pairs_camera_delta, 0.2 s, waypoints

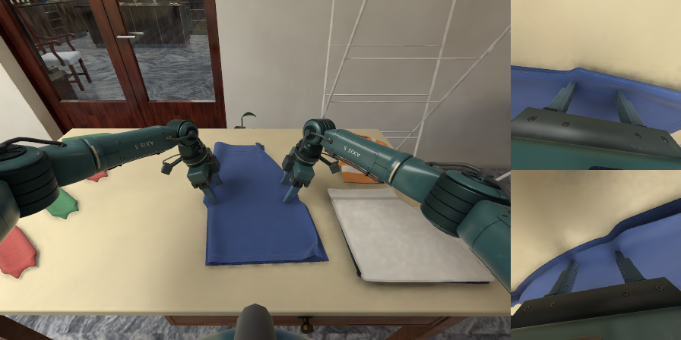R 93 60 676, -30 73 61, 0 64 -77, 68. L -116 62 674, 29 73 62, -1 -65 76, 69. Base. Head 0 40. Camera 650, 0 -77 -64

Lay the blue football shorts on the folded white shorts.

R: position x=-1 y=+3 z=+2 rotation rx=+0.0 ry=-0.5 rz=-0.3 grip=-2 | L: position x=+1 y=+4 z=+3 rotation rx=+0.1 ry=+0.4 rz=-0.4 grip=-5 | base forward=+0 left=+0 turn_left=+0.0 | head pan=+0.1 tilt=+0.0
